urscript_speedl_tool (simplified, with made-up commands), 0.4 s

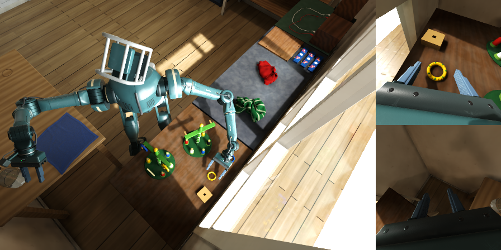R -601 893 166, 0 74 -67, -100 0 1, 44. L 216 1281 286, -50 58 -64, -79 0 62, 82. Base. Camera 1322, 4 90 43, 100 -4 0

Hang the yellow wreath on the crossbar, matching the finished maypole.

right: speedl(in_tool([0.000, 0.000, 0.000, 0.00, 0.00, 0.00]), a=5)
right: rq_move(152)
left: speedl(in_tool([-0.019, 0.001, 0.056, 0.00, 0.00, 0.00]), a=5)
left: rq_move(65)
set_base([0.000, 0.000, 0.000])
